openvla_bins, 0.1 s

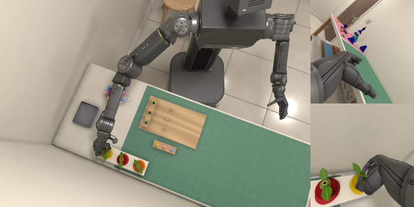R -258 254 1275, 26 55 79, -84 54 -10, 6, tips 15 26 90, 15 53 91, 6 37 55, -8 35 49, -18 34 45. L 649 41 1318, -67 70 -25, -74 -67 8, 81, tips 13 10 103, 18 -89 104, 3 -89 105, -11 -90 102, -24 -88 86. Base. Camera 1384, -2 -21 -98

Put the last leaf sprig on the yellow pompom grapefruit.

128 128 129 128 128 128 7 128 128 128 128 128 128 128 128 128 128 128 128 128 128 128 128 128 128 128 128 128 255 128 128 128 128 128 128 128 128 128 128 128 128 128 128 128 128 128 128
